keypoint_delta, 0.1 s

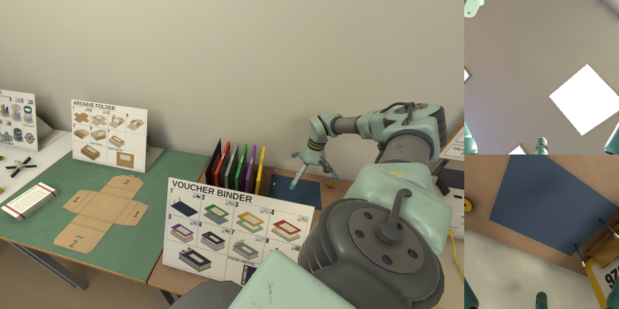R 302 616 590, 0 100 0, -97 0 25, 142, tips 0 -109 127, 95 55 129, -95 55 129. L -381 145 92, 57 -82 4, -3 3 100, 142, tips 0 109 127, 95 -55 129, -95 -55 129. Base. Head -49 40. Camera 723, 0 65 76, 100 0 0

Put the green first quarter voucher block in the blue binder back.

R500499500500501499500501499t500499500i499500500m501500500 L531529572533602550530480578t500500500i500500500m501500500 B500500500
